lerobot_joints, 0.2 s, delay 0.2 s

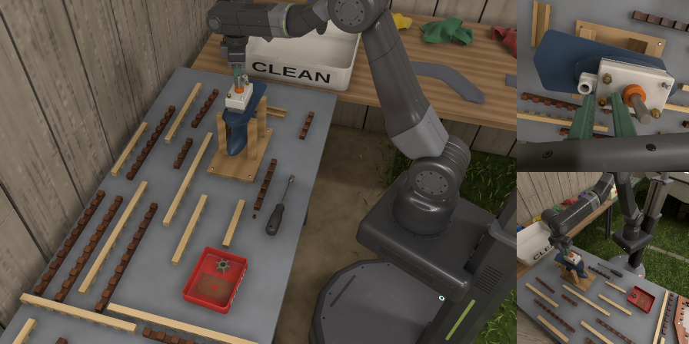R joints -9 43 61 0 76 149, 660 34 264, 0 0 -100, -65 76 0, 19. Torso joints 439. Base. Camera -104 866 1115, 43 -52 -74, -77 -64 0
{"j1.pos": -9.5, "j2.pos": 43.3, "j3.pos": 61.0, "j4.pos": -0.1, "j5.pos": 75.6, "j6.pos": 149.1, "grip.pos": 17, "t1.pos": 439.0, "forward.pos": 0.0, "left.pos": 0.0, "turn_left.pos": 0.0}

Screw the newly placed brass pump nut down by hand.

{"j1.pos": -9.5, "j2.pos": 43.1, "j3.pos": 60.2, "j4.pos": -0.2, "j5.pos": 76.8, "j6.pos": 119.8, "grip.pos": 15, "t1.pos": 439.0, "forward.pos": 0.0, "left.pos": 0.0, "turn_left.pos": 0.0}
